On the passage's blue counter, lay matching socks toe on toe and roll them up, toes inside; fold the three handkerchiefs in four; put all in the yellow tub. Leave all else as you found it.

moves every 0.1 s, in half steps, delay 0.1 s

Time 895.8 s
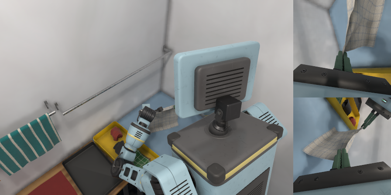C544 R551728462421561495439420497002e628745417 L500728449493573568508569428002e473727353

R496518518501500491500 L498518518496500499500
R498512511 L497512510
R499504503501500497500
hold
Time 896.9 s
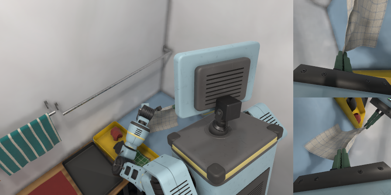C544 R550731466425566496434425496002e628744420 L499732453493574566508567426002e474727355

R502516531499504490500 L505514521496498499500
R502518537501506489500 L506518525494498500500
R503518535501508489500 L505518521496498499500
R503518528500508487500 L506518517496496501500
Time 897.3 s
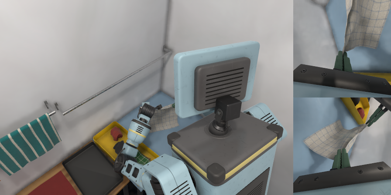C544 R551734472429570498430429499002e627742423 L500735457493577564509564424002e476726358

R504518524500506487500 L505518515496496499500
R503520522500506487500 L504518513496496499500
R503520520501506489500 L504518511496498499500
R503520514502506489500 L505518509496498499500
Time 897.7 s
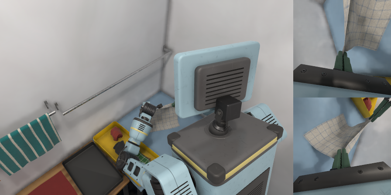C544 R551738477435576501424435503002e627740426 L501739460491579561512562422002e479726361

R504518511502506487500 L504518507496498499500
R503520508500508487500 L501520504496496499500
R499520504499506490500 L501520502
R500522500502500493500 L502522499496498499500
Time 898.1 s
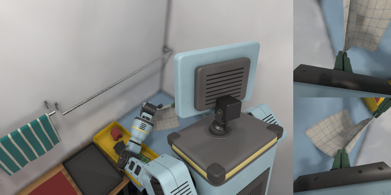C544 R552743479442582504419442506002e626739427 L501743461490581558514559421002e481726362

R501518497503496495500 L501520497
R501512497501496497500 L501512497
hold
hold
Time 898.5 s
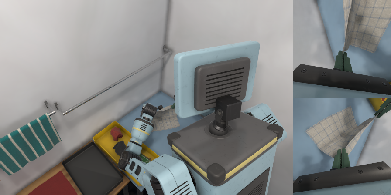C544 R552746479445583504417445504002e627739427 L502746461490581557514558420002e482727362

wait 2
R503510495500496500500 L501510496497500499500
R503520490502494499500 L503520490496500499500
R504524488504492499500 L504524488496500499500
R504520488504492499500 L504520488496500499500
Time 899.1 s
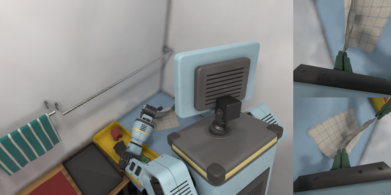C544 R552748478445583503417445502002e628740426 L502749460490582556514557419002e482728361

R504518488503492497500 L504518488
R504518486503492497500 L504518488496500499500
R506516485503492497500 L506518485
R508516485502492499500 L505518484496500499500
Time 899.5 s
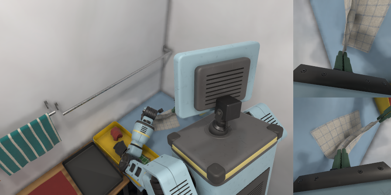C544 R553752475446584502416446496002e630741424 L503753458491584554515554417002e482729360

R507516483502492499500 L505516484496500499500
R507516483504492499500 L507514483496500499500
R505514484503492497500 L507516483
R506516485501492497500 L506516485496500499500
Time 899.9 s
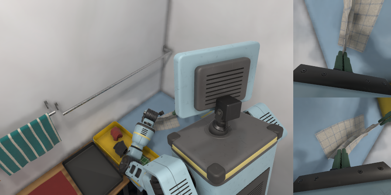C544 R555756471447585501416448489002e633742422 L505757454491586551515552416002e482731357

R504516486502492499500 L504516488
R504516488502494499500 L504516488497500499500
R504516488502496499500 L504516488497500499500
R505516490502496499500 L505516490
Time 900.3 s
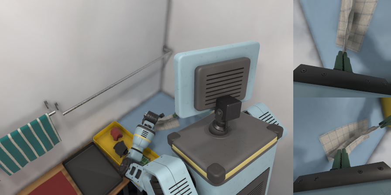C544 R555759468448586499416449484002e635743420 L505760451491587549515550415002e482733355

R503516490502494499500 L503516490498500501500
R503516490501494497500 L503516490498500501500
R505516490501496497500 L503516490497500499500
R505516490502496499500 L503516490497500499500
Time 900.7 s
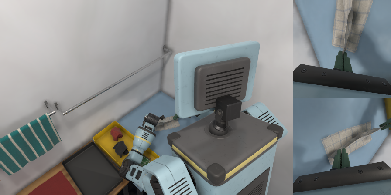C544 R556763466449586498416450480002e636744418 L506763449492587548515549414002e483734354

R503516490502494499500 L502516493
R502514493502494499500 L502514493498500501500
L501508496
hold
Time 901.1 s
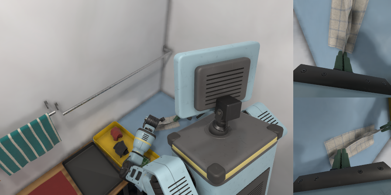C544 R557766465450586498416451476002e638745417 L507767447492588547515547413002e483735352

R500500500 L500500500
hold
R500498500 L501498502
R501484502501504502500 L501484504502500499500
R502466506503508503500 L501470508504500501500
R501460508504510505500 L499464511504500501500
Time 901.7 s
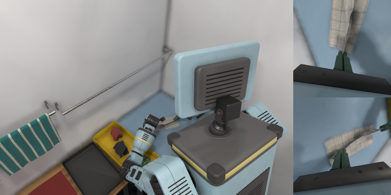C544 R557764465449586499416450478002e638745416 L507764448492588548515548414002e483735352

R499462511502510506500 L500466513504500501500
R498464513502510506500 L499468515504500501500
R499466515502510506500 L499468517505500503500
R499470515502510506500 L499470517507500502500
